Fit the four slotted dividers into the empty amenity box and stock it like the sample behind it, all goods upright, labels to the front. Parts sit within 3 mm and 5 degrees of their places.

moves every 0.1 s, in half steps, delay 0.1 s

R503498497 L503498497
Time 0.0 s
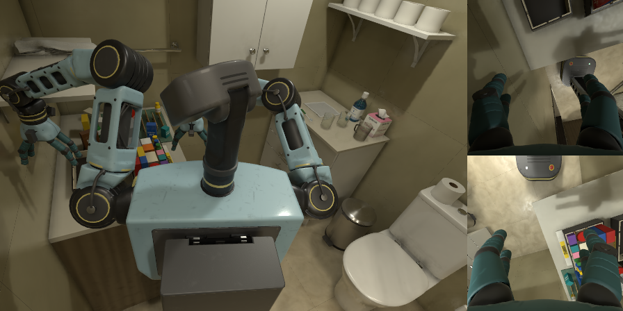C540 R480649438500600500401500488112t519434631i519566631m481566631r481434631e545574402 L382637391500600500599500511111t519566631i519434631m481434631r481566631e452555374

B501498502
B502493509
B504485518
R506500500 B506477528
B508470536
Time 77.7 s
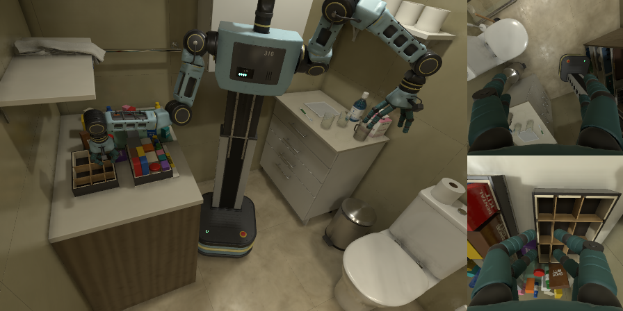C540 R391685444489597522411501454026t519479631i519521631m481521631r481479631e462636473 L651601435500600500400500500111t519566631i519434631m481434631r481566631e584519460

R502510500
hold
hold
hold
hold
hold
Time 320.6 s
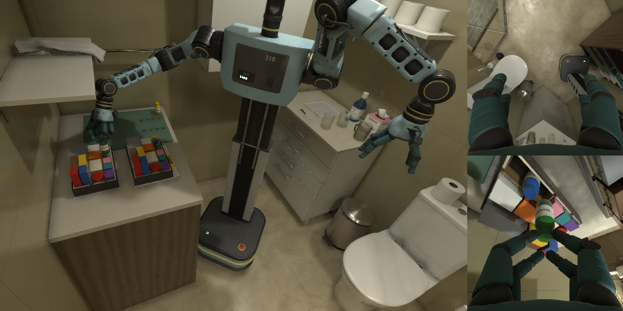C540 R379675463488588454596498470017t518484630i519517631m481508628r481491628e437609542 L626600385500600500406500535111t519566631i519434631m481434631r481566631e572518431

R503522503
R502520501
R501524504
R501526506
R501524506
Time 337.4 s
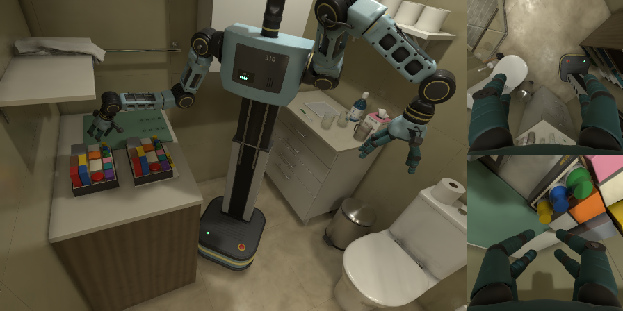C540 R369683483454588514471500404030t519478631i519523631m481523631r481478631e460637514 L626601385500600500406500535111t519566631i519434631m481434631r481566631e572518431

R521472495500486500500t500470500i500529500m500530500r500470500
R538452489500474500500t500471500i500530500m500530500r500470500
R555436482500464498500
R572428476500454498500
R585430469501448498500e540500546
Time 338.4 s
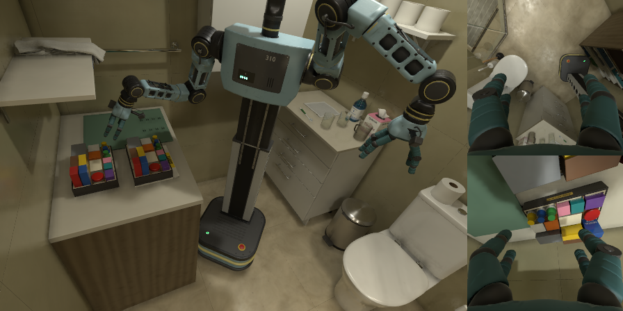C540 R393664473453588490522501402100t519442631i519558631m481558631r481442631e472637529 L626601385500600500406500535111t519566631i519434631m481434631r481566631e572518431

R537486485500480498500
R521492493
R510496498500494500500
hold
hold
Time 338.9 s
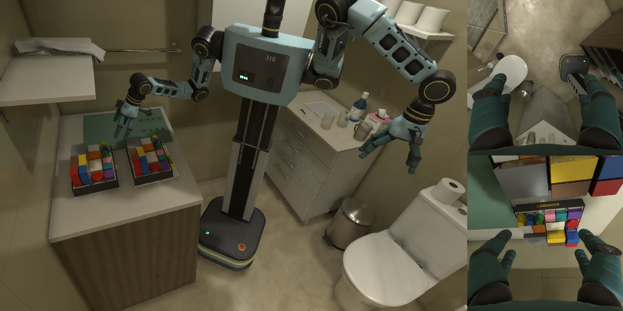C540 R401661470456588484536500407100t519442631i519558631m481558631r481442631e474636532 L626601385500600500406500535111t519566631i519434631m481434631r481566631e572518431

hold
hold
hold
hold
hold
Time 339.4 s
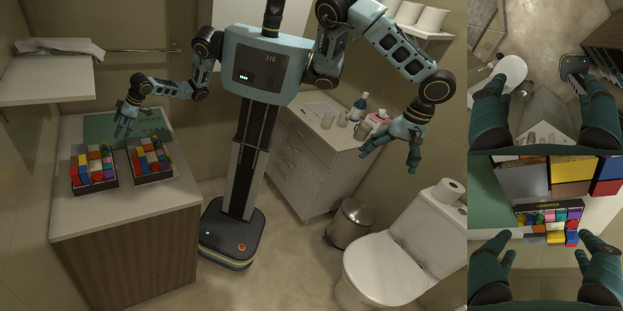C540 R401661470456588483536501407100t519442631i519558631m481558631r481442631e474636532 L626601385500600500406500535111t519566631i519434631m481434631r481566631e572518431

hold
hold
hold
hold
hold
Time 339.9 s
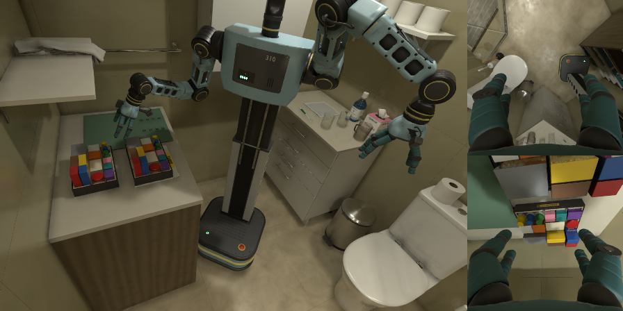C540 R401661470456588483536501407100t519442631i519558631m481558631r481442631e474636532 L626601385500600500406500535111t519566631i519434631m481434631r481566631e572518431

done
